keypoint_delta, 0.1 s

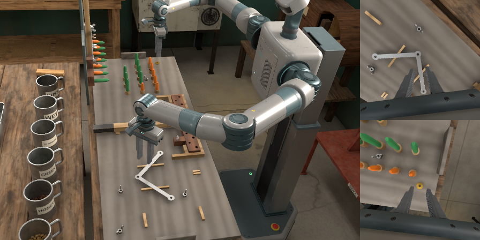R -32 1116 1904, 0 100 0, -21 0 98, 38. L -47 1104 1074, 0 100 0, -86 0 51, 34. Base. Camera 1204, 5 64 77, 100 -8 0

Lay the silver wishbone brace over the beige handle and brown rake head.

R499500497501501500501501500 L500500499 B500500500
